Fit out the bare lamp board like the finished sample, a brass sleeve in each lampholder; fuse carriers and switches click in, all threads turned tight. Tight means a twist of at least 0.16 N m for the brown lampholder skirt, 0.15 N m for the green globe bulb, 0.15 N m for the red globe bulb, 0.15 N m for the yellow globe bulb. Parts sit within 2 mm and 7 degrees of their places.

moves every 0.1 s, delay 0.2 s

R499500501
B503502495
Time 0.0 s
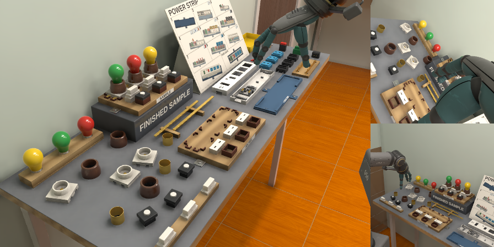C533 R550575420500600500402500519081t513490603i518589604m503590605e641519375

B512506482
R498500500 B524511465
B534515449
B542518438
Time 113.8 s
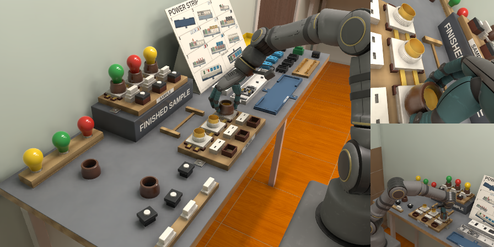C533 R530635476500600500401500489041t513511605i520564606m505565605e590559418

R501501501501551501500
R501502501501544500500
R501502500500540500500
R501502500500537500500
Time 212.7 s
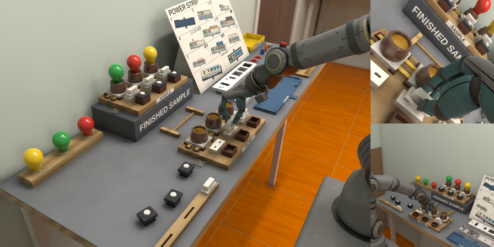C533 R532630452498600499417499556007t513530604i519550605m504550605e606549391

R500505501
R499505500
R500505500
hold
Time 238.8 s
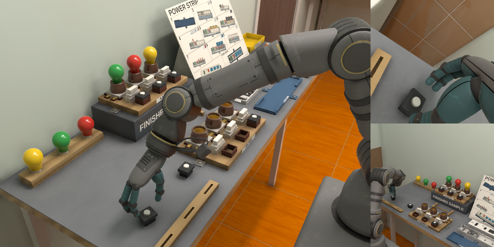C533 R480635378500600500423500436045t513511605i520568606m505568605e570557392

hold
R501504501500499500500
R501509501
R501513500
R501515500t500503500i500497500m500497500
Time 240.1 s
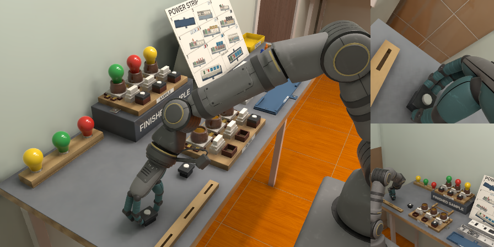C533 R480641378500600500424500435032t513516605i520560606m505561606e568558393

Rt503531489i498485495m500487495
hold
Ri498483495m499486495
hold
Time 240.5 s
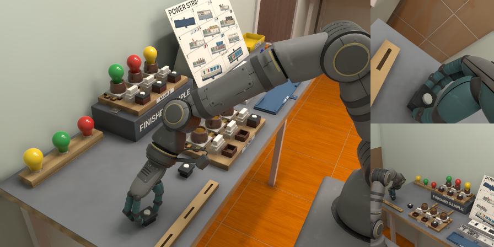C533 R480641378500600500424500435029t513518604i520560605m506560605e568559393

R501497502
R503493504500499500500
R510488512
R518482522500497500500
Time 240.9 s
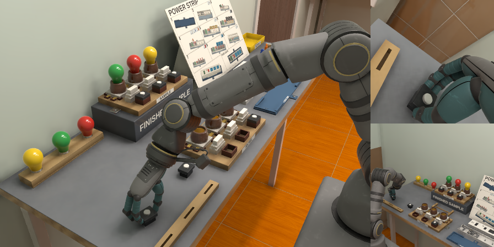C533 R480641378500600500424500435029t513518604i520560605m505560605e568558393

R528479533500496500500
R535478542500495500500
R541480548500494499500
R544481551500493499500
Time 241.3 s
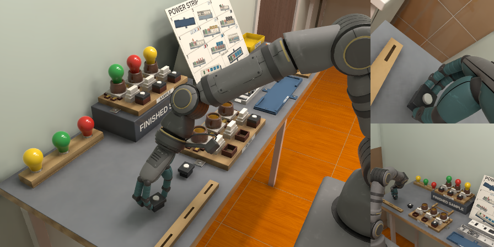C533 R486636385499600500426500433029t513518604i520560605m505560605e572556394

R545483552500493499500
R545485553500493499500
R545486553500493499500
R545488554500493499500
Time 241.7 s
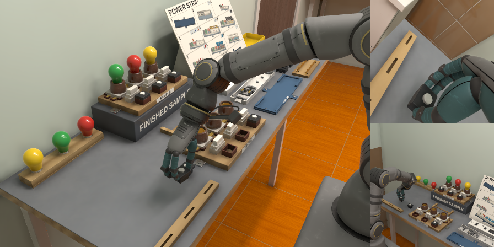C533 R500630401499600500431500428029t513518604i520560605m505560605e582552396

R546489554500493500500
R546491554500493500500
R546493555500494499500
R546495555500493499500
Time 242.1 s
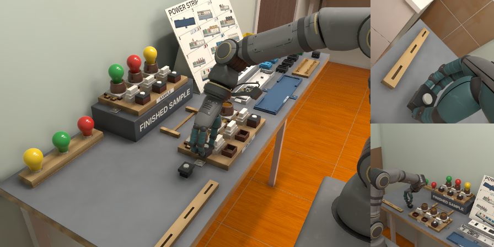C533 R514626418499600500437500423029t513518604i520560605m505560605e587551397

R545499554500493499500
R544502552500493499500
R539508546500494499500
R532513538
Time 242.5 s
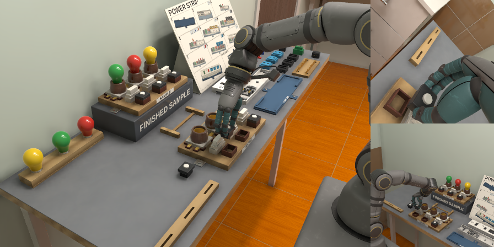C533 R528624435499600500443500418029t513518604i520560605m505560605e588551401

R523516527500497500500
R513516516
R506512507t501529490
hold
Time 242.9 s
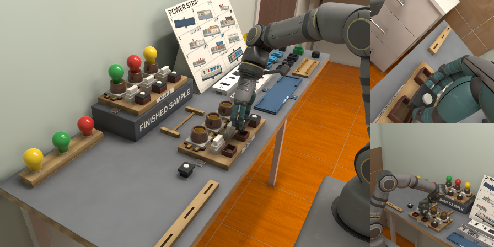C533 R538628447499600500446500416029t513518604i520560605m505560605e587554407

R500503501
R500501500500500499500
hold
R500500500
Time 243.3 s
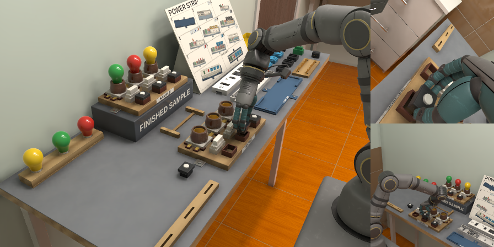C533 R539631448499600500447500415029t512518604i520559605m505560605e586554409

hold
R500501500500501500500
R500503499501503500500
R500505499
R500506500t504529490
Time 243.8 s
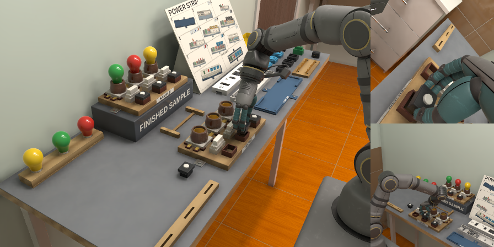C533 R539631447500600500447500416029t512518604i520559605m505560605e586554409

R500507500
R500507501
R500506500
hold
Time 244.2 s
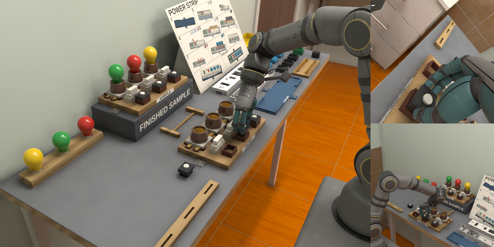C533 R539633447500600501445501417029t513518604i520559605m505560605e586554408

hold
hold
R500506501
R500511501
R500514501
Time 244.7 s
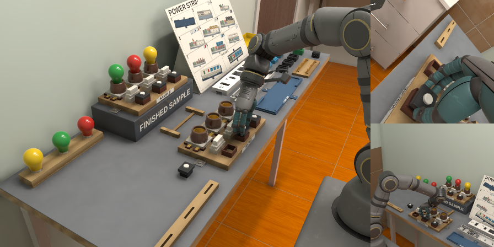C533 R539634447500600501445501417029t513518604i520559605m505560605e586554409

R500514501
R500513501
R500513501499500500500
hold
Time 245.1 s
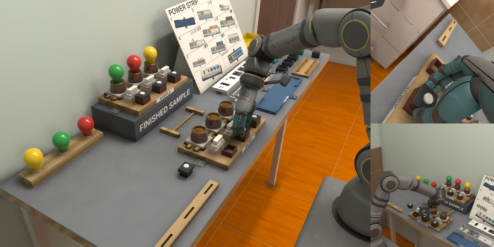C533 R539636447500600501445501417029t513518604i520559605m505560605e585555409

R500509501
R500504501
R500499500
R500498500
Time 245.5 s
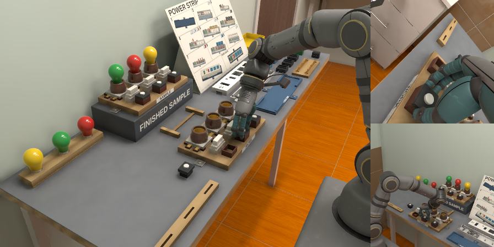C533 R539637447499600500445500417029t513518604i520559605m505559604e585555410

hold
hold
hold
Rt501516496i499492498m500493498
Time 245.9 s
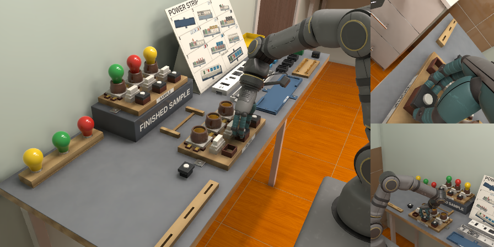C533 R539636447500600500445500417029t513518604i520559605m505560605e585555410

Rt500501500i500499500m500499500
Rt500499500i500501500m500501500
R500500501t500499500i500502500m500502500
Rt500499500i500502500m500502500
Rt500498500i500503500m500503500
Rt500494500i500506500m500506500
Rt500496500i500505500m500505500
Ri500502500m500502500
Rt501500500
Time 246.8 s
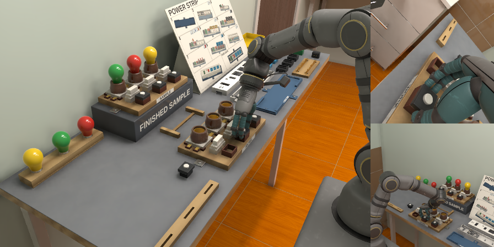C533 R539636447500600500445500417038t512513605i520564605m505565605e585555410

hold
Rt500501500
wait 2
R500497500
R500491500
R498485498t500499500i500502500m500501500
R494480495
R485480488
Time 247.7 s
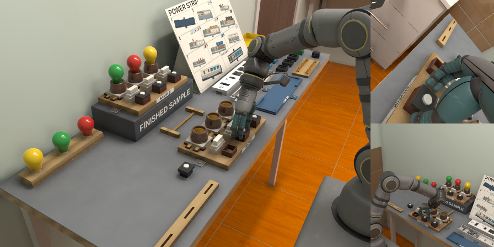C533 R539636447500600500445500417042t513512605i520566605m505567605e585555409

R473481479500499500500t500499500m500501500
R462486470
R454492463500498500500
R450498458500498500500
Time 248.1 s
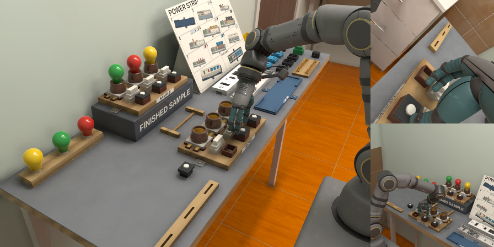C533 R536629444500600500445500417044t512511605i520568605m505568605e586553407

R449502457500498500500
R449506457500498500500
R450509459499498501500
R455512462
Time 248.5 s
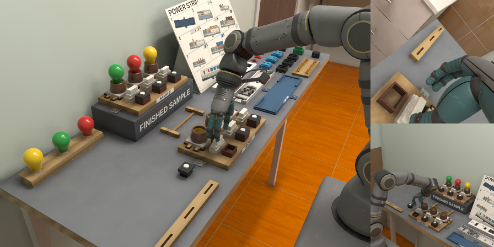C533 R520628432500600501447501415045t512511605i520568605m505568605e583553404

R462514468499499501500
R472514476
R482513485500499500500
R491510493
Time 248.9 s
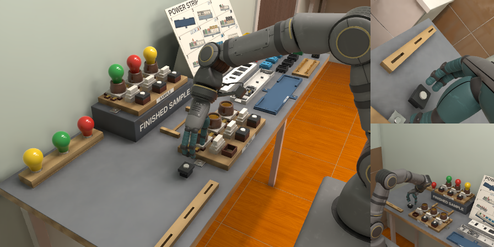C533 R506631419500600500448500414045t512511605i520568605m505568605e577556404

R496506498
hold
hold
R500500500
